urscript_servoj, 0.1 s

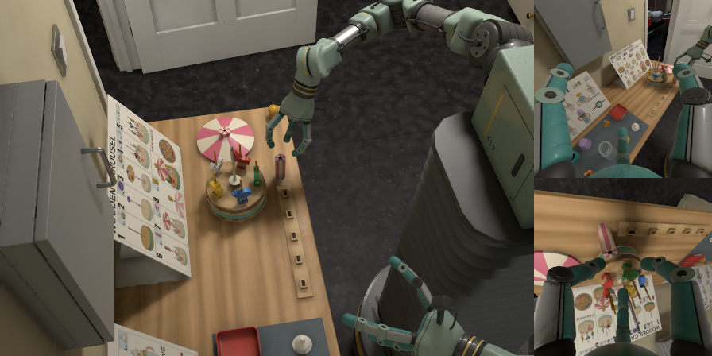R joints 21 65 -35 108 90 -69 -19, 464 -344 151, 36 33 -87, 32 84 45, 58, tips 0 -37 147, 32 18 147, -32 18 147. L joints 10 40 27 138 -118 89 -105, 424 250 452, 67 -70 -25, -61 -71 34, 142, tips 0 82 147, 71 -41 147, -71 -41 147. Torso joints 453. Base. Camera 649 609 1406, -8 -56 -82, -99 17 -2
servoj([0.3675, 1.1294, -0.6070, 1.8838, 1.5632, -1.1964, -0.3260]) # right
rq_move(152) # right
set_thumb([0.000, -0.037, 0.147]) # right
set_index([0.032, 0.018, 0.147]) # right
set_middle([-0.032, 0.018, 0.147]) # right
servoj([0.1825, 0.7068, 0.4673, 2.4061, -2.0602, 1.5463, -1.8241]) # left
rq_move(0) # left
set_thumb([0.000, 0.082, 0.147]) # left
set_index([0.071, -0.041, 0.147]) # left
set_middle([-0.071, -0.041, 0.147]) # left
set_torso([0.453])
set_base([0.000, 0.000, 0.0000])

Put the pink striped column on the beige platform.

servoj([0.1921, 1.1771, -0.5287, 1.9549, 1.3771, -0.9850, -0.0535]) # right
set_index([0.032, 0.019, 0.147]) # right
set_middle([-0.032, 0.019, 0.147]) # right
servoj([0.1829, 0.7068, 0.4662, 2.4054, -2.0612, 1.5459, -1.8240]) # left
